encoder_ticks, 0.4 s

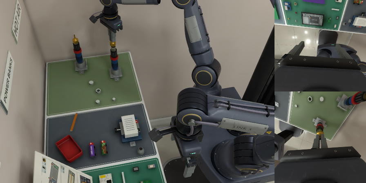R joints 35 18 11 71 -22 83 -53, 429 -492 232, 0 0 -100, 49 -87 0, 5. L joints -19 -4 2 94 -19 96 20, 332 216 335, 0 0 -100, 0 -100 0, 110. Torso joints 509. Base. Camera 538 574 1059, -14 -65 -75, -98 21 0
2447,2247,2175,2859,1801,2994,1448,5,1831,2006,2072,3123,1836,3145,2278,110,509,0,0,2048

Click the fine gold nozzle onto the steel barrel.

2445,2244,2175,2864,1801,2992,1452,0,1831,2006,2072,3123,1836,3145,2278,110,509,0,0,2048
